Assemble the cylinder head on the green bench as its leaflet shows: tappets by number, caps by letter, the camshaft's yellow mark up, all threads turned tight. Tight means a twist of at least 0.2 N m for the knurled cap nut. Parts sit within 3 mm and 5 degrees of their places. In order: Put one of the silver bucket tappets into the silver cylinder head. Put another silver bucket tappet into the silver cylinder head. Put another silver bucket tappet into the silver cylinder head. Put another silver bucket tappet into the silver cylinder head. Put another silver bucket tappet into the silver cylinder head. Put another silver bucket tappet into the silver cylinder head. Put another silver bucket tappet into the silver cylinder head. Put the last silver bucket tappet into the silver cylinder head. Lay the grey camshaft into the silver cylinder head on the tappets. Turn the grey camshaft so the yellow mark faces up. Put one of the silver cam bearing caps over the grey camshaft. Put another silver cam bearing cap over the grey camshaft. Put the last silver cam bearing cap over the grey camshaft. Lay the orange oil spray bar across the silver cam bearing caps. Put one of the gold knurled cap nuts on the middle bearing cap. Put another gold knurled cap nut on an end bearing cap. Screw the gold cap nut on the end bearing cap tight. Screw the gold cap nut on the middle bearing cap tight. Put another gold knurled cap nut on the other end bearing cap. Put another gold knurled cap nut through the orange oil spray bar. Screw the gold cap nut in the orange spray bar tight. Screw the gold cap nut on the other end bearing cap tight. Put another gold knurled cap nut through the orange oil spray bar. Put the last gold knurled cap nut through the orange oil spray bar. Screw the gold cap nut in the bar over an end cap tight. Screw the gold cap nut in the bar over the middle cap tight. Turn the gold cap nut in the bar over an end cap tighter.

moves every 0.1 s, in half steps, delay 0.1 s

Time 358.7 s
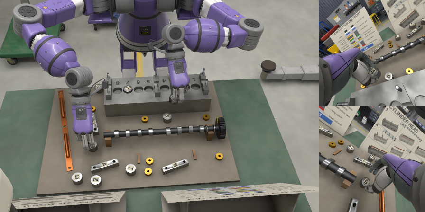C549 R439728411500600500508500400043t515517625i524576625m506576625r490541566e384662486 L512711449500600499475501597027t516473624i524430625m506432625r490457556e579675490

L467492599e475420491
L476516568e473442492
L489540535e483474495
L495538511e491492496
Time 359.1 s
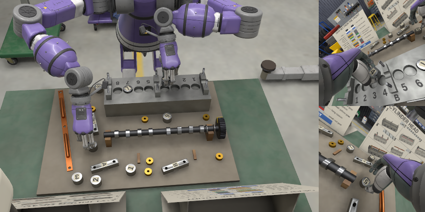C549 R439728411500600500508500400043t515517625i524576625m506576625r490541566e384662486 L505711468500600499475501597027t516473623i524430625m506432625r490457556e574661488

L498522504e496494498
L499508502e497490501
Le499492502
hold
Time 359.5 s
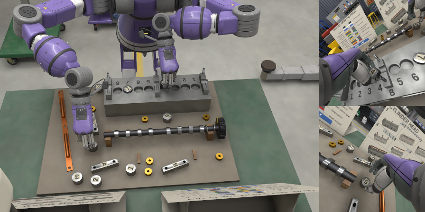C549 R439728411500600500508500400043t515517625i524576625m506576625r490541566e384662486 L505716470500600500475500597027t516473623i524430625m506432625r490457556e573659488

hold
L502504501
R500502500 L502506501498500499500
R500512500 L502514501
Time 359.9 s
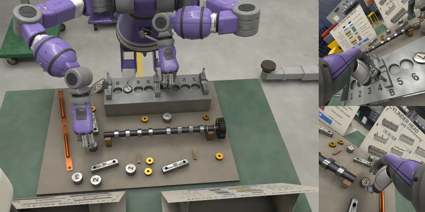C549 R439728411500600500508500400043t515517625i524576625m506576625r490541566e384662486 L505717470500600500475500597027t516473623i524430625m506432625r490457556e573659488

R499524497500498500500 L500520500
R499532497 L500522500
R498534499 L500522500t501486496i498509498m500507497
R498530499 Lt500495499i499503499m500502499
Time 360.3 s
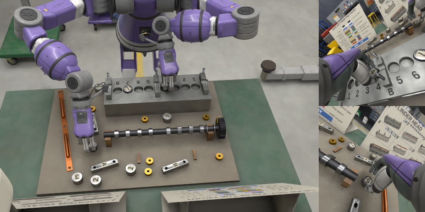C549 R439733410500600500509500400043t515517625i524576625m506576625r490541566e385664486 L505720470501600500475500597027t515473624i524431625m506432625r490457556e573661487

R498524499 Lt500501500i500499500m500499500
R500514500 L500500500i501498500m500498500
Lt500501500i500498500m500498500
Lt500502500i500498500m500498500
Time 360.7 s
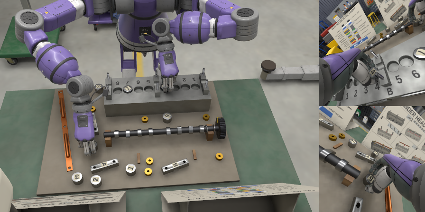C549 R439737410500600500509500400043t515517625i524576625m506576625r490541566e385666485 L505722470500600500475500597031t515475624i524428625m506430625r490457556e573663487

Rt500503500i500498501m500498501 Li500498500m500498500
Rt500509500i500492501m500492501 Lt500503500i500499500m500498500r500500501
Rt500502500i500498500m500498500 Lt500503500r500502505
Rt501508499i499496499m500496499r500500499 Lr500503506
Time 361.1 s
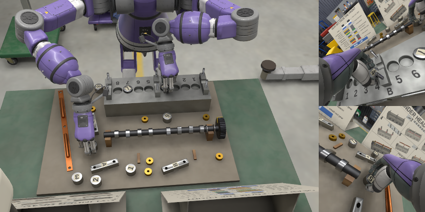C549 R439737410500600500509500400034t515522625i524572626m506572626r490541566e385666485 L505722470500600500475500597036t515478624i524427625m506427625r490457557e573663487

Rt501516496i499492498m500493497r500500497 Lr500502507
Rt502524493i499488497m500488496
Rt502522494i499488498r500500497 Lt500501501m500499501r500500503
Ri499489497r500500497
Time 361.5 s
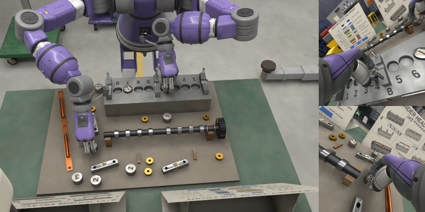C549 R439737410500600500509500400027t515527624i524570625m507569624r490541563e385666485 L505722470500600500475500597038t515479624i524427625m506427625r490460564e573663487

Rt502520494 L500496500t500503500i500497500m500497500r500500501
Rr500500497 L500478500
L500456500t500502500m500498500
Rr500501497 L499430497500504500500
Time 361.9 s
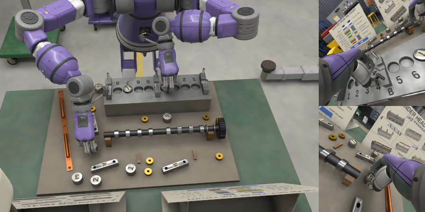C549 R439737410500600500509500400027t515527624i524569625m507569624r490541559e385666485 L505719470500600500475501597043t515482624i524424625m506424625r490460565e573662487

R500498500 L501416494500512500500e515448526
R500482500 L502434486500522500500e526466529
R503462503r500501499 L503460479500532500500
R511438514 L502488475500536500500
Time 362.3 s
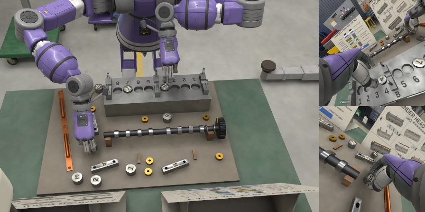C549 R439735410500600500509500400027t515527624i524569625m507569624r490542557e385666485 L505705468501600499486501599044t515483624i524424625m506424625r490460566e576653491

R524420526 L502500475500538500500
R541424545e500458511 L502508475500538500500
R554444561e503460508 L503514477499538502500
R564460572e511468500 L503518477499538502500
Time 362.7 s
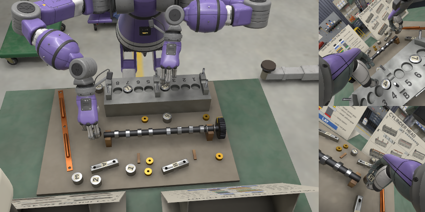C549 R445721417500600500509500400027t515527624i524569625m507569624r490542556e384659488 L505705463501600499513500599044t515483624i524424625m506424625r490460566e583657496

R569470577e515472496 L502520477500536500500
R569476577 L502518477500536500500
R570478579 L502520475500538500500
R570478579 L502520475499538502500
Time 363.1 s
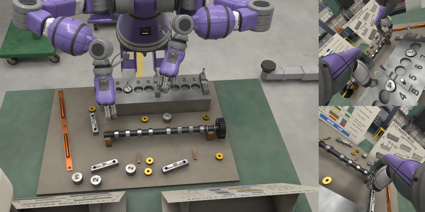C549 R458715433500600500509500400027t515527624i524569625m507569624r490542556e386653487 L506709458501600500539500592044t515483624i524424625m506424625r490460566e588663500

R568478578 L502520477500538500500e511514509
R571476577 L502520477502538501500e505514504
R571476577 L502520475500538500500e502514501
R568478578e566460479 L502520475500536500500e502516496
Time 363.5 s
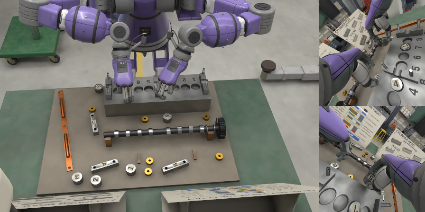C549 R473710449500600500509500400027t515527624i524569625m507569624r490542556e395647483 L506713453500600500563500578044t515483624i524424625m506424625r490460566e591666501

R566482578e572458481 L502518477500536500500e498514495
R564496572e577468479 L502518477499538502500e494514493
R556518562t503520493i498489497r500501499e574488476 L502524475499538502500
R534536537e551504479 L502530475500536500500
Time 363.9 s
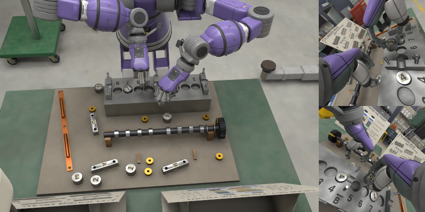C549 R486708465500600500509500400027t515527624i524569625m507569624r490542556e409640479 L507717448500600500581500559044t515483624i524424625m506424625r490460566e590669500

R511546514 L501538478500534500500
R499538502 L499546487500522500500
R500520500 L501548494500510500500
R500506500 L501532498
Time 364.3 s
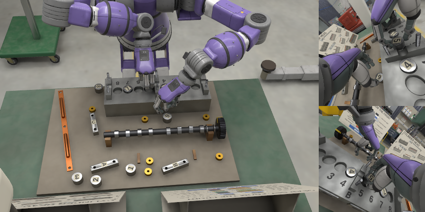C549 R489716468500600500509500400027t516527624i524570625m507569624r490543556e417642475 L507725444500600501591500542044t515483624i524424625m506424625r490460566e588675498

R500502500
L500500500498500499500
hold
hold
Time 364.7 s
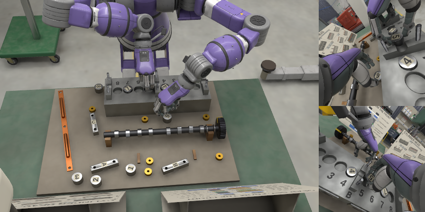C549 R489716468500600500509500400027t516527624i524570625m507569624r490543556e417643475 L507728444500600500591500541044t515483624i524424625m506424625r490460566e588677497

R499502502
R498506504
R498514504
R499518502 L500502500
R500522500 L500510500
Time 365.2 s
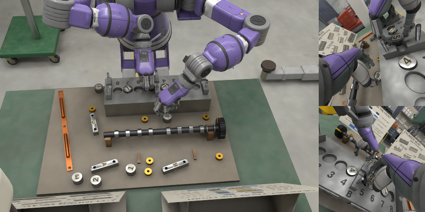C549 R488718468500600500509500400027t516527623i524570625m507569624r490543556e417644475 L507728444500600500591500541044t515483624i524424625m506424625r490460566e588677498

R500520500t501515496i499491498m499493498 L498522499
R500512500t500505499i500497499m500498499 L498530499500502500500
Rt500499500i500501500m500501500 L500532500
Rt500499500i500501500 L500530500
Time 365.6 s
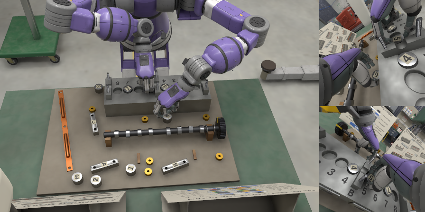C549 R488722468500600500509500400028t516526624i524570625m506569624r490543556e418646473 L507732444500600500591500541044t515483624i524424625m506424625r490460566e587679497

R502500501t500499500i500502500m500502500 L500524500
Rt500498500i500502500m500502500 L500514500
R500500500i500502500m500503500
Ri500501500m500501500
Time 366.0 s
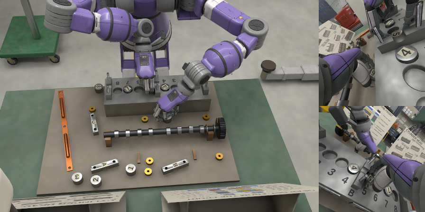C549 R488722469500600500509500400032t516524624i524572625m506572625r490543556e419646473 L507737444500600500591500541044t515483624i524424625m506424625r490460566e587681497

Rt500497500r500498504 L500500500t500496500i500502500m500503500
Rm500500501r500499505 Lt500491500i500508500m500509500
Rr500499505 Lt500495500i500511500m500510500
Rm500501500r500499506 Lt500495500i500504500m500505500
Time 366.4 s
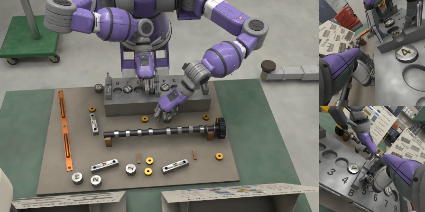C549 R488722469500600500509500400037t515521624i524573625m506573625r490542560e418646473 L507737444500600500591500541034t515477625i524429625m506429626r490460566e587681497

Rt500499501 Lt500501500i500501500
Rr500499504 Lt501491498i499502499m500503498
Lt502482495i499507498m500508497r500500497
Ri499501500 Lt502476493i498511497m500511496
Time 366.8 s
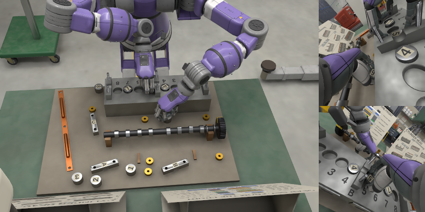C549 R488722469500600500509500400038t515520625i524573625m507574625r490541565e418646473 L507737444500600500591500541029t515476624i524431625m506432625r490460565e587681497

R500496500t500497499i499503500m500502500
R500478500i500503500 Li498511497m500511496r500500497
R500454500
R497426497t500499500m500501500e480458526 Lr500500497
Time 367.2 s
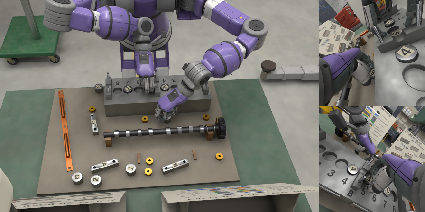C549 R488719468500600500509500400043t515518624i524576625m507575625r490541566e418646474 L507737444500600500591500541027t515474624i524432625m506432625r490460561e587681497

R490414487e468452534
R471440457e445480530 Lr500499497
R452484426e430516519 L500496500
R439512405e426538513 L498480499
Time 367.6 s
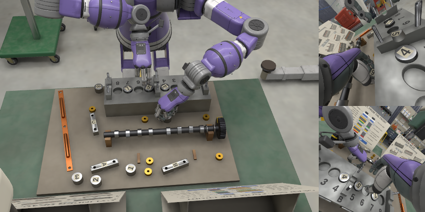C549 R485706463500600500509500400044t515517624i524576625m507576625r490541566e411638479 L507737444500600500591500541027t515474624i524432625m506432625r490459558e587681497

R438518403e440538513 L498454499r500499498
R437522404e446538513 L497426503500498500500e504460502
R438520407e455534513 L492400508500494500500e502448501
R437520406498502499500e463532510 L481390518500486500500e500442500
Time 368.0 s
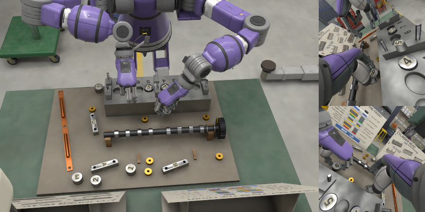C549 R472709443500600501509501400044t515517624i524576625m507576625r490541566e398646482 L506726444500600500591500542027t515474624i524432625m506432625r490458556e587677497

R439520405e473530508 L468394527502476501500e492444499
R438520407e481528504 L459402534502470501500e486438498
R438520407e487526501 L452410540500466500500
R438522407e495522496 L449440545500464500500
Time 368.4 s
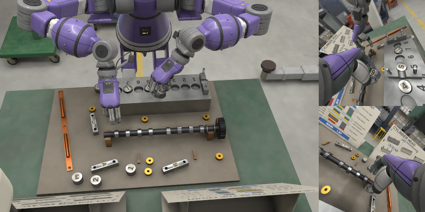C549 R460713423500600501508501400044t515517624i524576625m507576625r490541566e392652483 L499704450500600500582500557027t515474624i524432625m506432625r490458556e586665497

R439520405 L447472546500462500500
R442520404 L447504546500462500500
R441520406 L447528546500462500500
R441520406 L447542546502462501500
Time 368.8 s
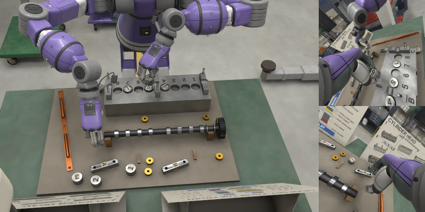C549 R447717404500600501508501400044t515517624i524576625m507576625r490541566e392657482 L488700459500600499564500577027t515474624i524432625m506432625r490458556e580655494

R441520406 L448548543501462503500
R442522404 L461558533499472502500
R448526411 L478560521500484500500t501479494i499511498r500499500
R467536442e542532475 L492544508
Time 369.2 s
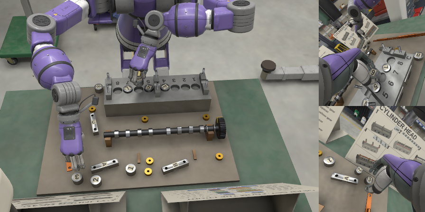C549 R434722384500600501508501400044t515517624i524576625m507576625r490541566e398664476 L479711467500600499545501589027t515474624i524432625m506432625r490458556e567654486

R487540470 L498524504
R499528488 L499510502
L500502500
hold
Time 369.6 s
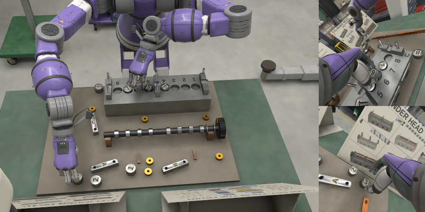C549 R431728378500600500508500400044t515517624i524576625m507576625r490541566e404670472 L479716468500600500544500590027t515474624i524432625m507432625r490457556e565658483

hold
R500512500 L501502498501498503500
R500524500 L501506498
R500532500 L501514498
